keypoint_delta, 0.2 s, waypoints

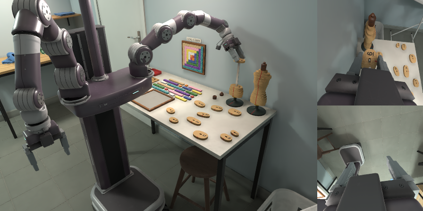R -391 508 584, 0 100 0, -74 0 -67, 94. L 450 453 1317, 40 74 -55, -81 1 -58, 44. Base. Camera 1514, -3 49 87, 100 6 0

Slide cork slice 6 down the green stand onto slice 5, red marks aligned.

R500500500500500499500501499 L499555500509499505493499493 B501500500
